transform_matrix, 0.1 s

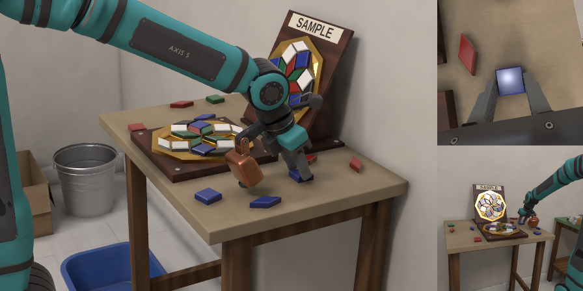R 642 -55 23, 45 1 -89, 1 -100 0, 37. Camera -67 -995 579, 44 80 -40, 88 -48 1
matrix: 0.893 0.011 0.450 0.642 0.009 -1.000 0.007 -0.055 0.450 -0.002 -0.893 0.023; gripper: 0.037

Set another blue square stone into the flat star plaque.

matrix: 0.894 0.011 0.449 0.642 0.008 -1.000 0.007 -0.053 0.449 -0.003 -0.894 0.038; gripper: 0.027
